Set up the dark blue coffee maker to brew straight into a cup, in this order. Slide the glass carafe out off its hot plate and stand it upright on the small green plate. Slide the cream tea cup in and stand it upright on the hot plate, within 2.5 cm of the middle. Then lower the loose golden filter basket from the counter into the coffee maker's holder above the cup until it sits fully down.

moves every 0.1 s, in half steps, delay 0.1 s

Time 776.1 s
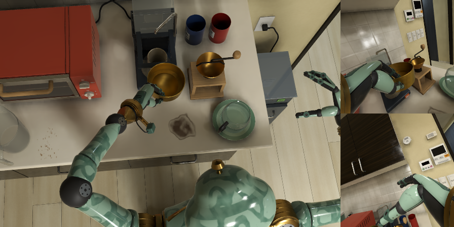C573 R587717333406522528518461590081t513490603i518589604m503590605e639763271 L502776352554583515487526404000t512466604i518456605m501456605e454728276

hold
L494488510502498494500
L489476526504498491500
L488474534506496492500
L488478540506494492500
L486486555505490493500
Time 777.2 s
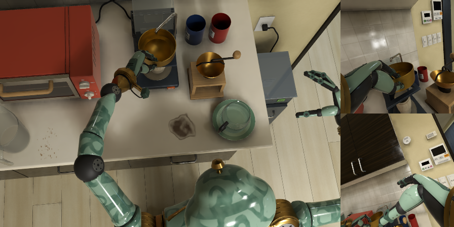C573 R587717333406522528518461590081t513490603i518589604m503590605e639763271 L497771379559577526501531405000t512466604i518456605m501456605e459735291

L496528526
L497536507
L496536498
L498532495i498525485m500511493
L500526496
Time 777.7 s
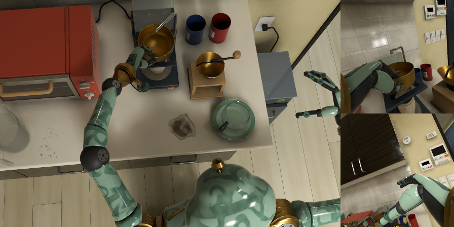C573 R587717333406522528518461590081t513490603i518589604m503590605e639763271 L496779385559577527502532405000t512466604i517456606m504457605e461743298

L499520497
hold
hold
L500500496
hold
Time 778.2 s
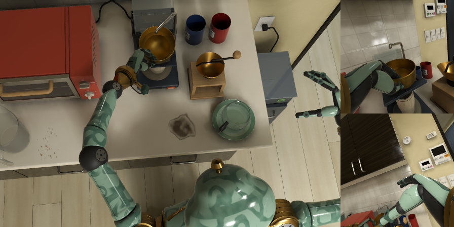C573 R587717333406522528518461590081t513490603i518589604m503590605e639763271 L496783385559576527502532405000t512466604i518457605m507456605e459746299

Lt504475487i498518490m497509495
Lt501491497i499507498m499503499
Lt500501500i500499500m501499500
Lt501502500i500498500m503498500
Lt500503499i500497499m502497499
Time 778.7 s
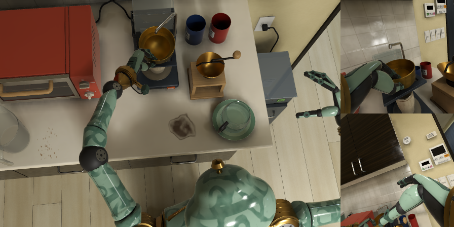C573 R587717333406522528518461590081t513490603i518589604m503590605e639763271 L496783385559577527502532405000t511468604i518456606m507455606e459746299

Lt500503500i500493501m501496500
Lt501512500i500483499m500489500
Lt501515500m499488500
Lt501510500i500488499m497490500
Li500495500m498495500
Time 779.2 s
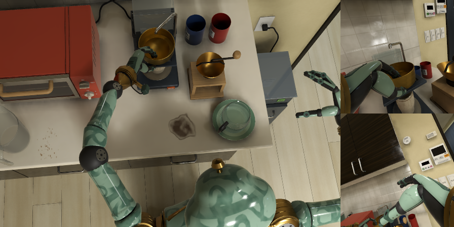C573 R587717333406522528518461590081t513490603i518589604m503590605e639763271 L496783385559577527502532405025t512480604i518442605m507443605e459746299

hold
Lm498499500
L497498497
L498484495
L497468492
L497452486
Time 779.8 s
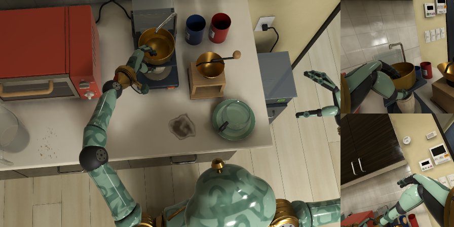C573 R587717333406522528518461590081t513490603i518589604m503590605e639763271 L496781385558577527502532405030t513482604i518440605m504439605e460745298

L498442480
L501452466
L505470452
L503486441
L502496434
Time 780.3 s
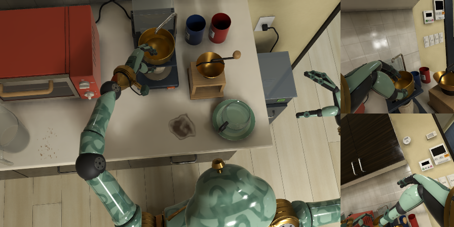C573 R588717333406522528518461590081t513490603i518589604m503590605e639763271 L496769378558576527502532405030t513482604i518440605m504439605e459735291

L501500444500502500500
L501502461
L499502480
L499500493
hold
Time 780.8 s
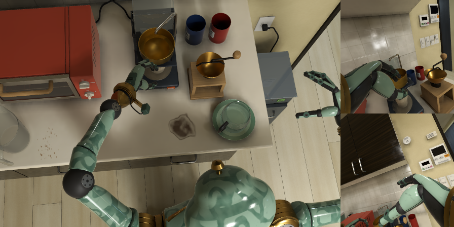C573 R587717333406522528518461590081t513490603i518589604m503590605e639763271 L497769366558576527501533405030t513482604i518440605m504439605e454731282

hold
hold
hold
hold
hold
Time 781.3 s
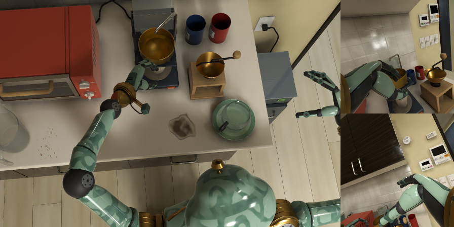C573 R587717333406522528518461590081t513490603i518589604m503590605e639763271 L497769366558577527501532405030t513482604i518440605m504439605e454731282

hold
hold
hold
hold
hold
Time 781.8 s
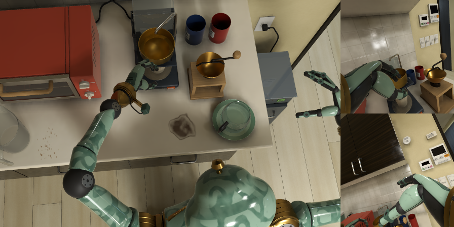C573 R587717333406522528518461590081t513490603i518589604m503590605e639763271 L497769366558577527501532405030t513482604i518440605m504439605e454731282

hold
hold
hold
hold
hold
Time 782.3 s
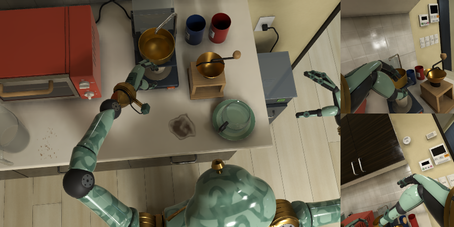C573 R587717333406522528518461590081t513490603i518589604m503590605e639763271 L497769366558577527501532405030t513482604i518440605m504439605e454731282

done
